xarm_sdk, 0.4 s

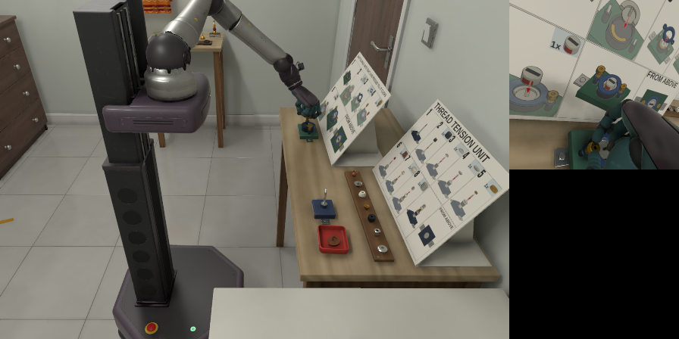R 501 343 866, 0 1 -100, 85 -52 0, 4, tips 15 33 106, 19 59 108, 7 45 63, -10 43 56, -22 42 51. Base. Camera 306 -1030 1563, -1 82 -57, 100 1 1
arm.set_servo_cartesian([501.3, 342.7, 865.6, -179.8, -0.3, 58.7])
arm.set_gripper_position(33)
arm.move_thumb(15.1, 33.4, 106.2)
arm.move_index(18.5, 59.0, 108.3)
arm.move_middle(6.6, 45.2, 63.0)
arm.move_ring(-10.4, 43.2, 55.7)
arm.move_little(-22.0, 41.9, 51.0)
base.move(0.0, 0.0, 0.0)

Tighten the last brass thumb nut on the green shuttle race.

arm.set_servo_cartesian([500.3, 343.0, 864.6, -180.0, -0.2, 49.5])
arm.set_gripper_position(0)
arm.move_thumb(19.4, 42.1, 102.0)
arm.move_index(20.3, 48.1, 102.8)
arm.move_middle(6.6, 44.5, 62.7)
arm.move_ring(-10.2, 42.7, 55.8)
arm.move_little(-21.3, 41.0, 51.6)
base.move(0.1, 0.1, 0.0)
